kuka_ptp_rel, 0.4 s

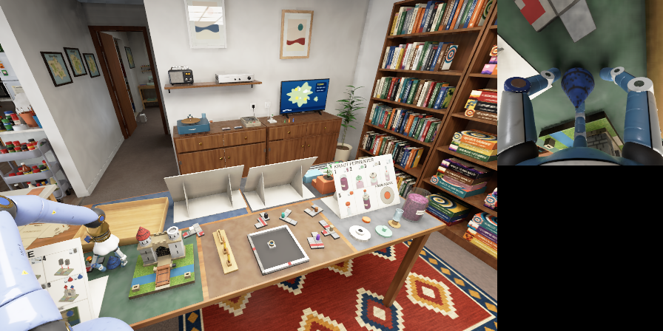R joints -35 58 -35 96 48 43 35, 535 99 20, 0 1 -100, 49 -87 -1, 67, tips 0 -41 146, 36 21 146, -36 21 147. Torso joints 580. Base. Camera -207 -302 801, 85 -24 -47, -29 -96 -2

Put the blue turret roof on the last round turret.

GRIP(54.4)
SET_thumb({thumb_x 0.0, thumb_y 6.8, thumb_z 0.4})
SET_index({index_x -6.2, index_y -4.3, index_z 0.1})
SET_middle({middle_x 7.0, middle_y -3.6, middle_z -0.7})
